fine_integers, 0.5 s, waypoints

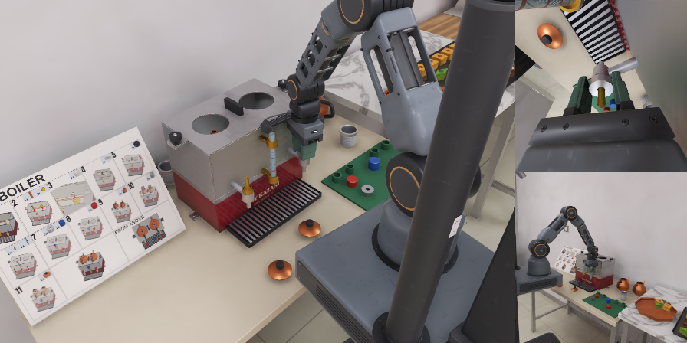R 469 -55 900, 0 0 -100, 99 -16 0, 34. Base. Camera -268 541 1604, 66 -40 -63, -55 -83 -5
46903,-5540,89991,-23867,-20410,33,3393,0,0,0

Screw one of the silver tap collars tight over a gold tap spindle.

46858,-5630,89893,-30747,-6691,89,49,0,-1,-7
